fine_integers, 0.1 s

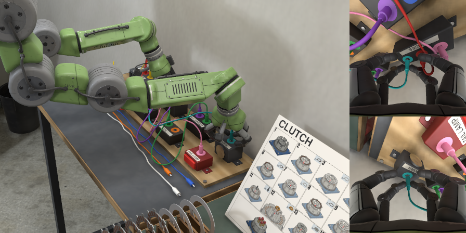R 627 -296 84, 31 26 -91, -60 80 2, 36, tips 18 -26 131, 18 26 130, -18 12 146, -18 -10 144. L 627 22 83, 33 -25 -91, 57 82 -2, 36, tips 18 26 131, 18 -26 130, -18 -12 145, -18 10 145. Base. Camera -161 -1246 904, 45 72 -52, 85 -53 1
62651,-29563,8405,-8604,26038,2141,3637,1842,-2631,13067,1842,2606,13032,-1842,1153,14563,-1842,-1049,14441,62699,2162,8328,8137,26105,-2032,3619,1839,2607,13053,1842,-2612,13015,-1842,-1210,14535,-1842,1005,14452,0,0,0

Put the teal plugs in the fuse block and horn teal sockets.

62535,-29513,7614,-8632,26164,2174,3631,1842,-2557,12994,1842,2602,13126,-1942,-155,13998,-1842,100,14006,62577,2210,7474,8172,26233,-2058,3670,1842,2624,13082,1842,-2631,13023,-1942,112,13957,-1842,-167,13983,-3,2,-3
